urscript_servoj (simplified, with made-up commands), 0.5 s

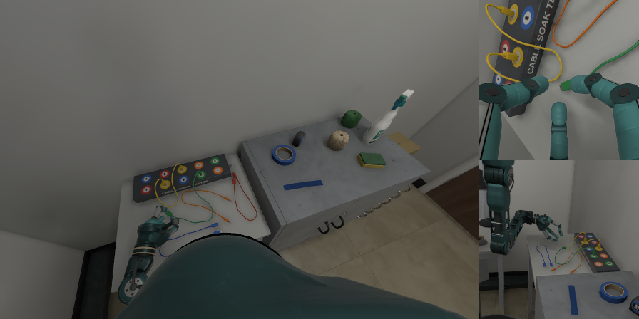R joints -70 -6 116 -85 -81 -110, 384 203 92, 73 -13 -67, -66 11 -74, 28, tips 0 -22 153, 19 11 152, -19 11 152. Torso joints 648. Base. Camera 103 -17 735, 59 -14 -79, -23 -97 0
servoj([-1.2215, -0.1071, 2.0192, -1.4788, -1.4157, -1.9279])
rq_move(208)
set_thumb([0.000, -0.022, 0.153])
set_index([0.019, 0.011, 0.152])
set_middle([-0.019, 0.011, 0.152])
set_torso([0.648])
set_base([0.000, 0.000, 0.0000])

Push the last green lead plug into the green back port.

servoj([-1.0814, -0.0560, 2.1372, -1.1821, -1.4875, -2.1408])
rq_move(207)
set_thumb([0.000, -0.021, 0.152])
set_base([0.000, 0.000, 0.0003])
